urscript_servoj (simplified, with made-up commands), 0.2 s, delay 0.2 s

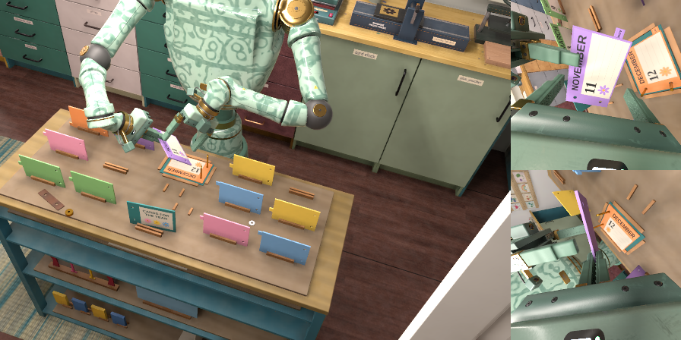R joints 54 21 -54 73 142 -122 41, 408 -55 194, -55 53 -65, 46 -45 -76, 3. L joints 52 33 -79 125 52 -82 -23, 392 10 187, 45 -45 -77, -55 54 -64, 110. Torso joints 454. Base. Camera 1346 463 1166, -68 -15 -72, -31 95 10
right: servoj([0.9383, 0.3578, -0.9481, 1.2662, 2.4760, -2.1312, 0.7225])
right: rq_move(247)
left: servoj([0.9069, 0.5741, -1.3725, 2.1748, 0.9069, -1.4232, -0.3965])
left: rq_move(0)
set_torso([0.454])
set_base([0.000, 0.000, 0.0000])

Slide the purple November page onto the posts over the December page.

right: servoj([0.9390, 0.3570, -0.9479, 1.2640, 2.4763, -2.1316, 0.7214])
right: rq_move(255)
left: servoj([0.9059, 0.5666, -1.3733, 2.1645, 0.9029, -1.4190, -0.3995])
set_base([0.000, 0.000, 0.0006])
